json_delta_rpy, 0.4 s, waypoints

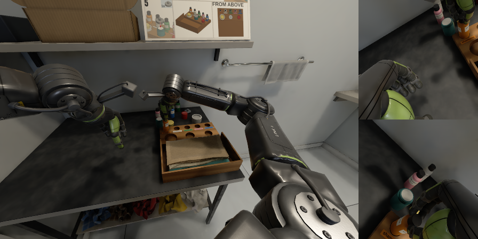R 543 -259 108, 2 0 -100, 97 -24 2, 12, tips 15 32 124, 25 59 126, 6 60 125, -10 42 56, -22 42 51. L 439 -46 160, -16 -6 -99, -96 25 14, 46, tips 15 -16 124, 21 -77 125, 4 -78 125, -13 -78 122, -28 -80 109. Base. Head -33 35. Camera 95 -50 444, 68 -45 -58, -55 -84 0

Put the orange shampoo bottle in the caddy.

{"right": {"position": {"x": 0.1, "y": -0.4, "z": -2.4}, "grip": 0.00, "thumb": {"thumb_x": 3.0, "thumb_y": 17.0, "thumb_z": -6.0}, "index": {"index_x": -3.0, "index_y": -10.0, "index_z": -4.0}, "middle": {"middle_x": -0.6, "middle_y": -8.6, "middle_z": -3.9}, "ring": {"ring_x": 0.0, "ring_y": 1.0, "ring_z": -1.0}, "little": {"little_x": 0.7, "little_y": -0.8, "little_z": 0.6}}, "left": {"position": {"x": 0.2, "y": 0.0, "z": -0.1}, "thumb": {"thumb_x": 0.1, "thumb_y": 0.3, "thumb_z": 0.1}, "index": {"index_x": -0.1, "index_y": -0.7, "index_z": -0.6}, "middle": {"middle_x": 0.0, "middle_y": -0.4, "middle_z": 0.1}, "ring": {"ring_x": -0.2, "ring_y": 0.4, "ring_z": 0.1}, "little": {"little_x": -0.2, "little_y": 0.6, "little_z": 0.2}}, "head": {"pan": 0.1, "tilt": 0.0}}
